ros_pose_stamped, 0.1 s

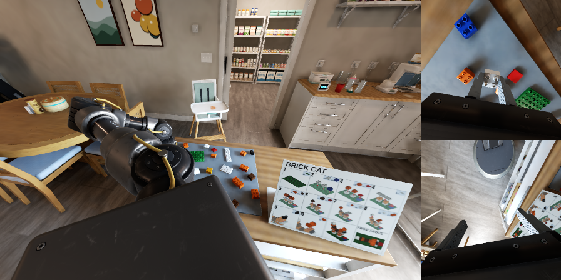R 364 -130 370, 0 0 -100, 0 100 0, 110. L 86 606 64, 0 0 -100, -2 100 0, 31. Base. Head 67 39. Camera 83 78 691, 30 72 -63, 92 -39 0
right_pose: {position: {x: 0.3636, y: -0.1304, z: 0.3695}, orientation: {x: 0.000, y: 1.000, z: 0.000, w: 0.000}}
right_gripper: {position: 0.1100}
left_pose: {position: {x: 0.0858, y: 0.6060, z: 0.0645}, orientation: {x: -0.012, y: 1.000, z: -0.002, w: 0.000}}
left_gripper: {position: 0.0305}
base: {forward: 0.0000, left: 0.0000, turn_left: 0.000}
head: {pan: 1.171, tilt: 0.679}

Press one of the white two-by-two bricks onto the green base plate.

right_pose: {position: {x: 0.3645, y: -0.1297, z: 0.3694}, orientation: {x: 0.000, y: 1.000, z: 0.000, w: 0.000}}
left_pose: {position: {x: 0.1128, y: 0.6544, z: 0.0712}, orientation: {x: 0.049, y: 0.999, z: 0.002, w: 0.002}}
left_gripper: {position: 0.0000}
